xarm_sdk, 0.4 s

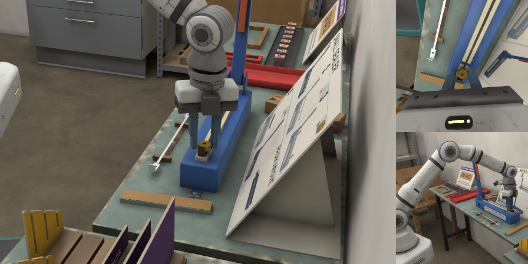R 617 -304 88, -1 1 -100, 99 12 0, 30. Base. Camera 506 -1198 592, 10 88 -47, 100 -9 4
arm.set_servo_cartesian([617.4, -304.3, 88.3, -179.7, -0.5, 96.8])
arm.set_gripper_position(228)
base.move(0.0, 0.0, 0.0)

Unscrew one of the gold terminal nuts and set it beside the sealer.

arm.set_servo_cartesian([622.4, -305.8, 88.3, -179.4, 0.0, 38.6])
